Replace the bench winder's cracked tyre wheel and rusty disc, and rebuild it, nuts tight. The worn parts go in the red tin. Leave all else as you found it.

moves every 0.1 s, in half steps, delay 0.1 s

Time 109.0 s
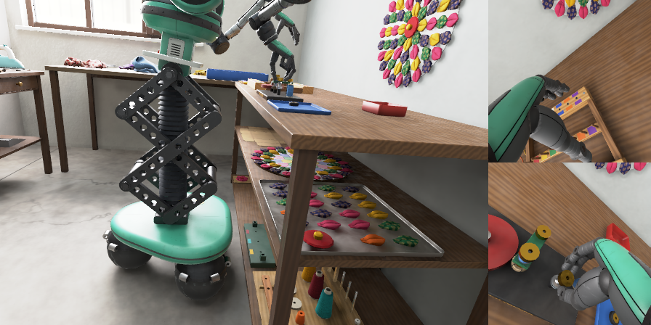C518 R536508546500600500600500509025t515526624i524566625m507567625r490543556l478542551e529444461 L550466647500600500400500491096t515512623i521394624m504394625r487393622l472396602e464473660

Rr500498506l501498505
Rr500499505l501499504
R510500509
R524500520r500500502l501498503
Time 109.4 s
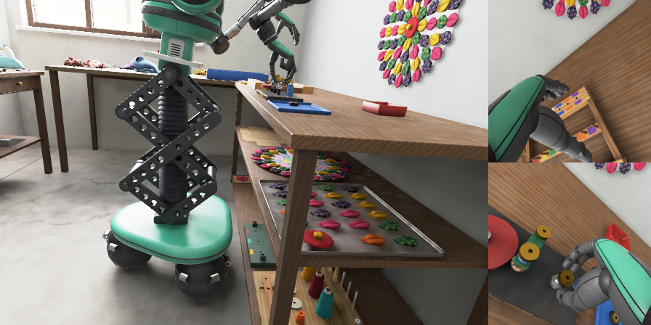C518 R535508546500600500600500509033t515523624i524571625m507571625r490541561l479540555e529444461 L550465647500600500400500491096t515512623i521394624m504394625r487393622l472396602e464473660

R530500524r500500502l501499503
R529498518r500500502
R529498507t501507499r500500502
R530500498t500509499r500500502l500500501
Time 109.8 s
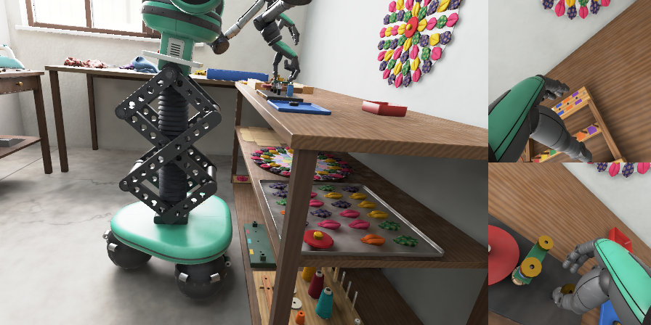C518 R540508551499600500600501509041t516516625i524571625m507571625r490541563l479539558e530445465 L549465647500600500400500491096t515512623i521394624m504394625r487393622l472396602e464473660

R527500486t498510498r500500502l500500501
R522500475t496509499e492490477
R511500469t493506499
R498500470t492501500
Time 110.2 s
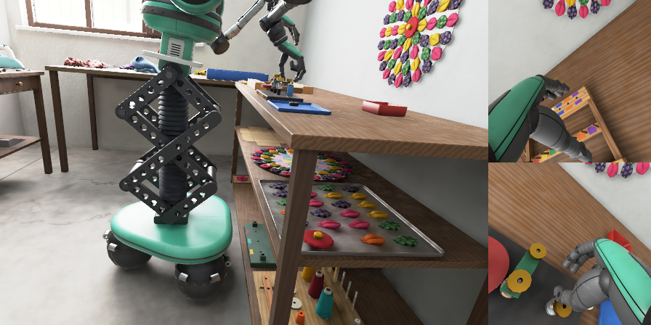C518 R546508549499600500600501508030t520526624i524571625m507571625r490541565l479539559e529444462 L550466648500600500400500491096t515512623i521394624m504394625r487393622l472396602e464473660

R487500475t493498500l500500501
R479500481t496495501
R474500491t500494501
R472500501t502493501
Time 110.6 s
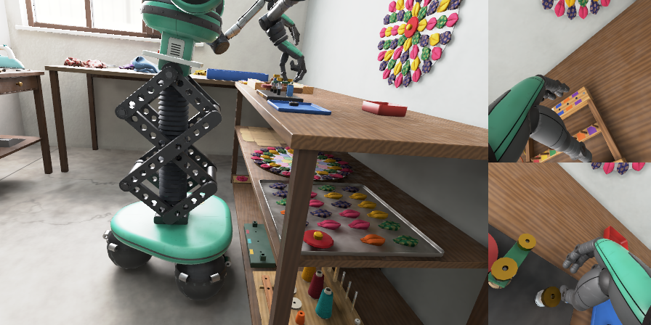C518 R544508544500600500600500509028t512528623i524571625m507571625r490541566l479539560e528444457 L550466647500600500400500491096t515512623i521394624m504394625r487393622l472396602e464473660

R475500513t503494501
R481500521t504494501
R490500528t506496501
R500498530t508499501
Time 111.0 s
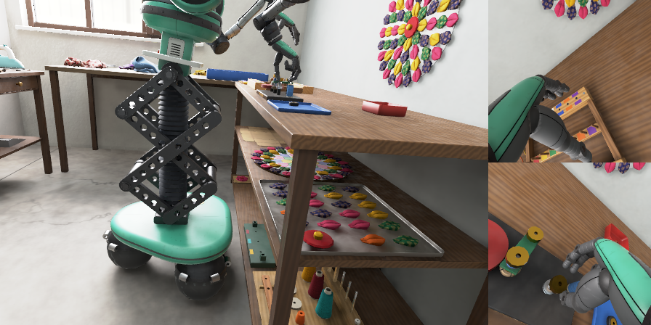C518 R539508545499600500600501509035t509521624i524571625m507571625r490541566l479539560e528445459 L550465647500600500400500491096t515512623i521394624m504394625r487393622l472396602e464473660

R512498528t508502500e509496526
R524498520t507505500e506494519
R528498510t503507499e502496506
R528498499t501507499e498496494
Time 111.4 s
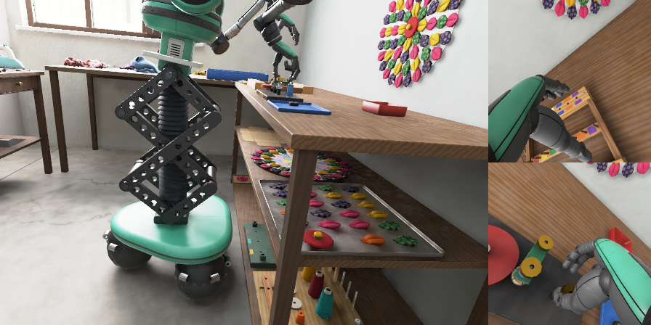C518 R541508551499600500600501509040t518516625i524571625m507571625r490541566l479539560e530445465 L550466648500600500400500491096t515512623i521394624m504394625r487393622l472396602e464473660

R525500487t498506499
R518500477t497505500
R508500473t494504500
R498500470t493501500
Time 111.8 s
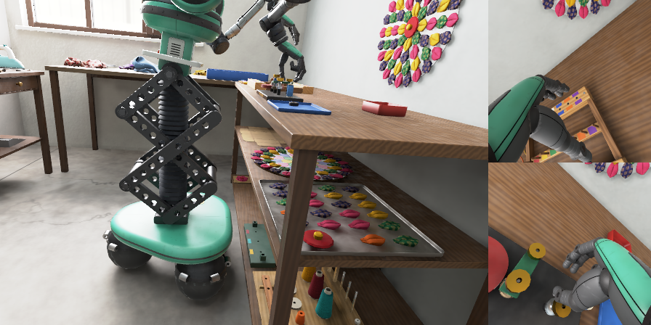C518 R546508549500600500600500509032t522524624i524571625m507571625r490541566l479539560e529444462 L550466648500600500400500491096t515512623i521394624m504394625r487393622l472396602e464473660

R487502475t492497500
R478502479t493494500
R472502490t494492501
R470502500t497490501
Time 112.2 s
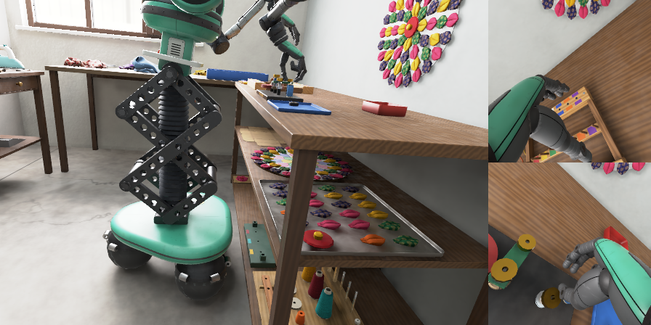C518 R544508544500600500600500509026t514530623i524571625m507571625r490541566l479539560e527444457 L550466647500600500400500491096t515512623i521394624m504394625r487393622l472396602e464473660

R472500512t500490502
R479500522t503492501
R490500528t505495501e512498534
R499500529t506499501
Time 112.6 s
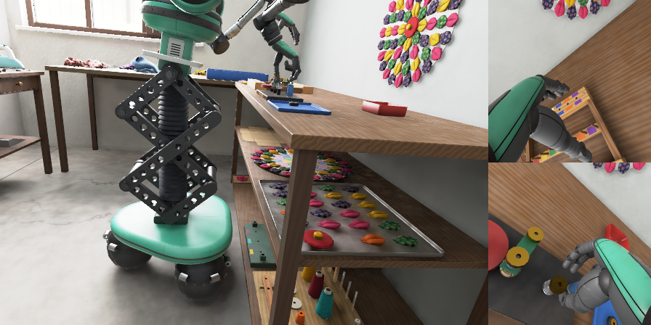C518 R539508545500600500600500509037t509519624i524571625m507571625r490541566l479539560e528445459 L550465647500600500400500491096t515512623i521394624m504394625r487393622l472396602e464473660

R511498526t507502501
R521498519t507506500
R526500509t504508499
R527500497t502510499
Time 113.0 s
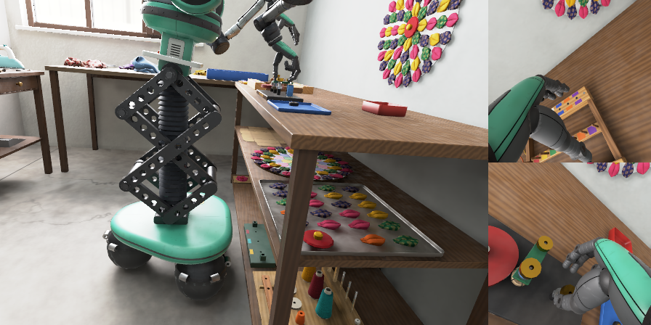C518 R541508551499600500600501509043t516514625i524571625m507571625r490541566l479539560e530445465 L550465647500600500400500491096t515512623i521394624m504394625r487393622l472396602e464473660

R525498487t499511499
R521498478t496510499
R511500471t493507499
R498502470t492503499
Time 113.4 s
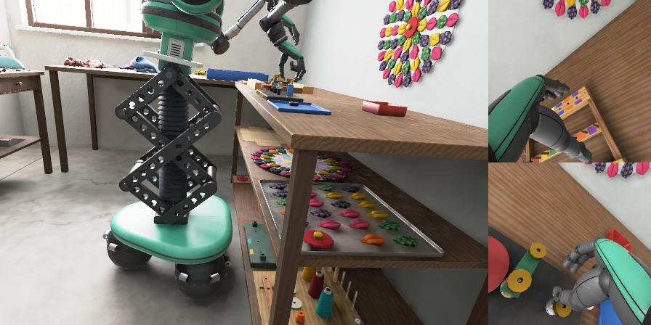C518 R546508549500600500600500509032t522525624i524571625m507571625r490541566l479539560e530445462 L550466648500600500400500491096t515512623i521394624m504394625r487393622l472396602e464473660

R486502473t493499500
R478502479t494496500e494494485
R474500491t497494501
R472500501t499492501
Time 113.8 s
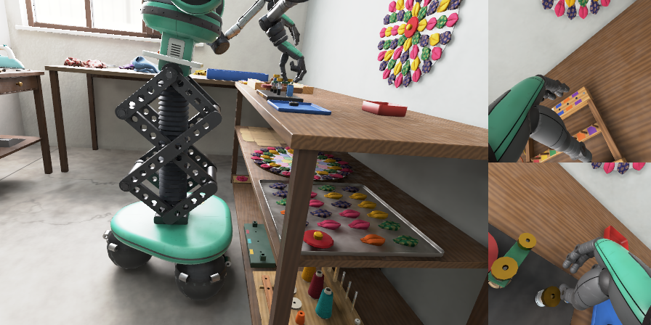C518 R544508544500600500600500509026t513530623i524571625m507571625r490541566l479539560e528444457 L550466647500600500400500491096t515512623i521394624m504394625r487393622l472396602e464473660

R465500511t501490502
R460500519t503490502
R469500520t506492501
R487498510t504498500
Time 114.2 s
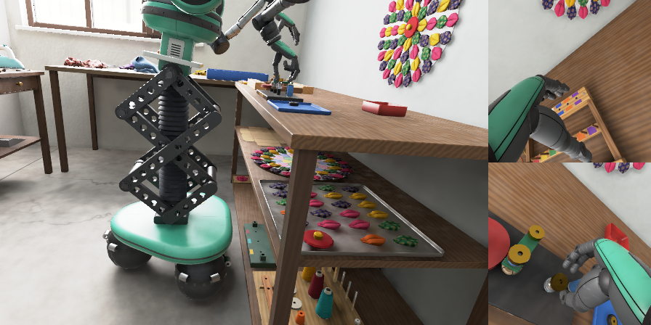C518 R537508545500600500600500509035t511522624i524571625m507571625r490541566l479539560e529445460 L550465647500600500400500491096t515512623i521394624m504394625r487393622l472396602e464473660

R496498502t502502500
hold
Rt500503500
R510500509
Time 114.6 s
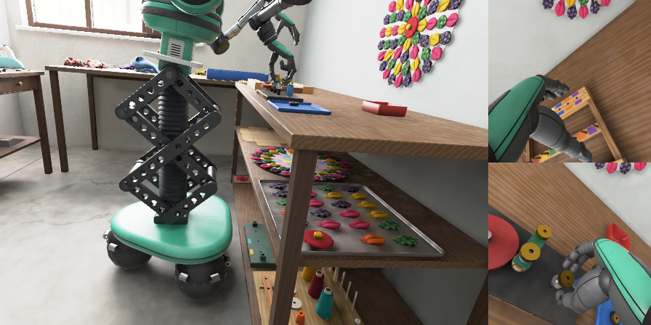C518 R536508547500600500600500509035t515521625i524571625m507571625r490541566l479539560e529445461 L550466647500600500400500491096t515512623i521394624m504394625r487393622l472396602e464473660

R522500521
R527500523
R528500519e505494515
R530500509t501506499
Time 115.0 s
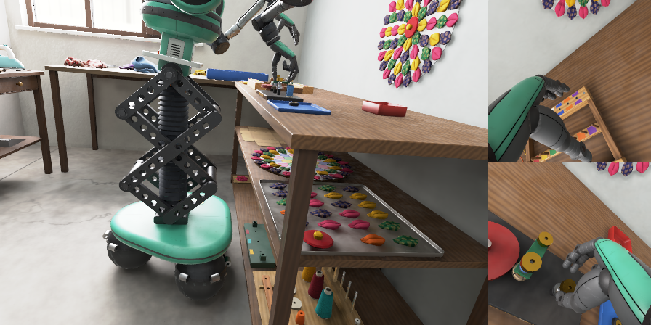C518 R539508550499600500600501509039t514517625i524571625m507571625r490541566l479539560e530445464 L550465647500600500400500491096t515512623i521394624m504394625r487393622l472396602e464473660

R532500497t500508499
R529500485t498509498
R522500475t496508499
R511500469t494505499
